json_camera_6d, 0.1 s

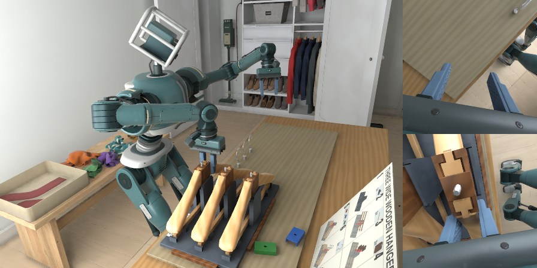R 25 118 1078, 5 91 40, -88 -15 45, 24. L 335 -204 1546, 6 99 15, -100 6 0, 58. Base. Camera 678, -6 -92 -40
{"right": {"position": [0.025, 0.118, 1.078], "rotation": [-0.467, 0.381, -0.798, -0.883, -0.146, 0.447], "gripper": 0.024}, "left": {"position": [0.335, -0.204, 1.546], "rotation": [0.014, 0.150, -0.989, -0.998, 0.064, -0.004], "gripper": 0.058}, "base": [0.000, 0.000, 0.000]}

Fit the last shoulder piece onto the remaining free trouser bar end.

{"right": {"position": [0.026, 0.123, 1.080], "rotation": [-0.466, 0.384, -0.797, -0.883, -0.145, 0.447], "gripper": 0.000}, "left": {"position": [0.335, -0.204, 1.546], "rotation": [0.014, 0.150, -0.989, -0.998, 0.064, -0.004], "gripper": 0.058}, "base": [0.000, 0.000, 0.000]}
